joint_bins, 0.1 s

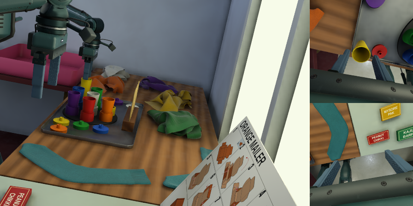R joints 93 79 -76 112 -83 105 -145, 378 -381 1033, 0 0 -100, 0 -100 0, 110. L joints 73 90 -85 117 85 -79 27, 338 425 880, 0 0 -100, 1 -100 0, 55. Torso joints 376. Base. Camera 610 -1281 1292, 2 96 -27, 98 3 18

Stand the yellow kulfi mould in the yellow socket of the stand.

128 128 128 128 128 128 128 255 126 127 127 127 126 131 128 128 128 128 128 128
